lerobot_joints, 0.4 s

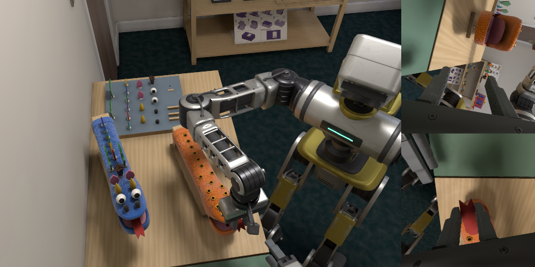R joints 96 27 -82 95 -84 101 7, 444 -88 187, -1 0 -100, 88 -48 0, 23. L joints 62 32 -76 77 140 -73 -2, 415 5 86, -44 -84 -32, -15 -28 95, 56. Torso joints 358. Base. Camera 887 134 1107, -51 -41 -76, -63 78 1
{"right_j1.pos": 95.8, "right_j2.pos": 27.4, "right_j3.pos": -81.8, "right_j4.pos": 94.6, "right_j5.pos": -83.7, "right_j6.pos": 100.7, "right_j7.pos": 6.6, "right_grip.pos": 21, "left_j1.pos": 62.0, "left_j2.pos": 31.8, "left_j3.pos": -75.7, "left_j4.pos": 76.7, "left_j5.pos": 140.0, "left_j6.pos": -73.0, "left_j7.pos": -1.5, "left_grip.pos": 51, "t1.pos": 358.4, "forward.pos": 0.0, "left.pos": 0.0, "turn_left.pos": 0.0}

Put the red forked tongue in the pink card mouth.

{"right_j1.pos": 89.3, "right_j2.pos": 23.7, "right_j3.pos": -86.0, "right_j4.pos": 91.2, "right_j5.pos": -90.3, "right_j6.pos": 94.2, "right_j7.pos": 5.5, "right_grip.pos": 0, "left_j1.pos": 62.0, "left_j2.pos": 31.8, "left_j3.pos": -75.7, "left_j4.pos": 76.7, "left_j5.pos": 140.1, "left_j6.pos": -73.0, "left_j7.pos": -1.5, "left_grip.pos": 51, "t1.pos": 358.4, "forward.pos": 0.0, "left.pos": 0.0, "turn_left.pos": 0.0}
